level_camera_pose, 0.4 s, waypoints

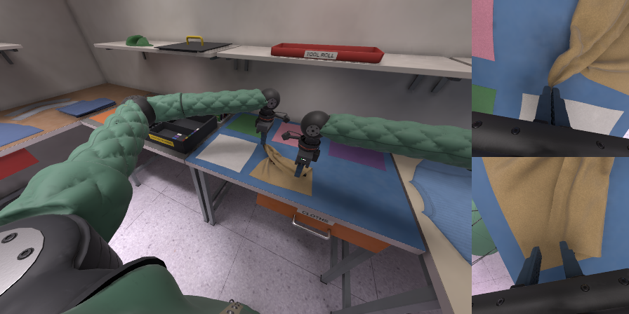R 251 459 442, 0 100 0, 45 0 89, 31. L 133 450 632, 0 100 0, -45 0 -89, 2. Base. Camera 1271, 0 66 75, 100 0 0
R563615361500600500545500589031 L533612408500600500455500411002 B500500500

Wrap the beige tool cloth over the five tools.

R563621361500600500545500589028 L533612408500600500455500411000
